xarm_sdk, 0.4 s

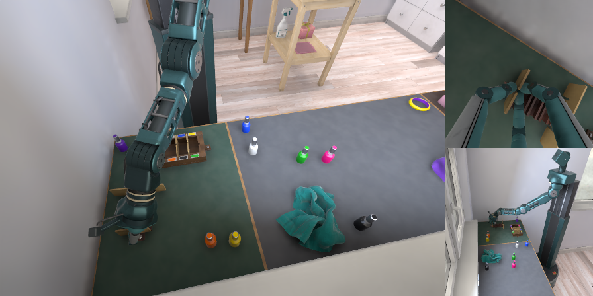R 409 -518 42, -19 -38 -91, -89 45 0, 5, tips 0 -13 153, 9 5 152, -7 4 153. Base. Camera 689 -418 622, -47 36 -80, 61 79 -1
arm.set_servo_cartesian([408.6, -518.0, 41.9, -179.9, -25.0, -117.0])
arm.set_gripper_position(29)
arm.move_thumb(0.0, -13.5, 153.0)
arm.move_index(9.4, 5.4, 152.3)
arm.move_middle(-7.1, 4.1, 153.2)
base.move(0.0, 0.0, 0.0)

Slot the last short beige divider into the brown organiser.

arm.set_servo_cartesian([408.6, -518.2, 57.4, -179.9, -25.0, -117.0])
arm.set_gripper_position(177)
arm.move_thumb(0.0, 18.1, 133.8)
arm.move_index(-23.7, -13.9, 125.1)
arm.move_middle(23.0, -13.5, 126.0)
